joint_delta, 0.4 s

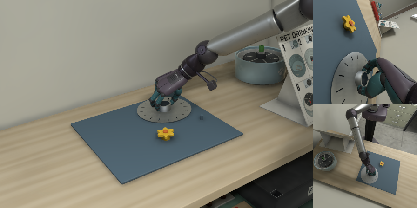R joints 24 88 56 61 -36 20 -86, 751 116 32, 47 -8 -88, 18 98 0, 42, tips 15 18 124, 24 75 125, 6 75 125, -10 40 63, -21 39 57. Torso joints 781. Base. Camera -167 859 636, 71 -54 -45, -63 -78 -5

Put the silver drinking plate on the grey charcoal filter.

R508459495523510511528485t502529492i498484497m500485495r500500495l501500497 B500500500
